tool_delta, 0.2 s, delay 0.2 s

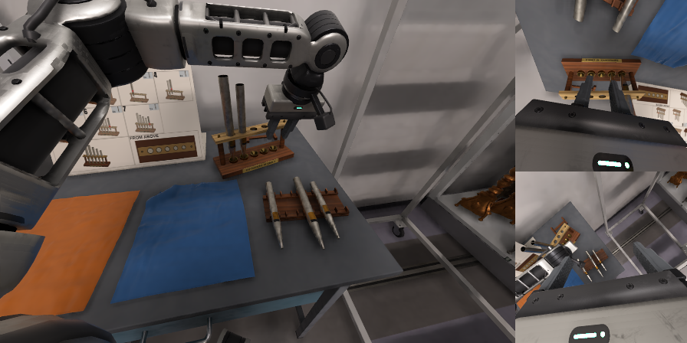R 223 -87 251, 17 82 54, 95 0 -30, 110. L 49 214 403, -22 90 37, -95 -11 -28, 30. Base. Camera 1193, 0 64 77, 100 0 0

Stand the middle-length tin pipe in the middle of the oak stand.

R500500500 L541465517514553514500 B500500500
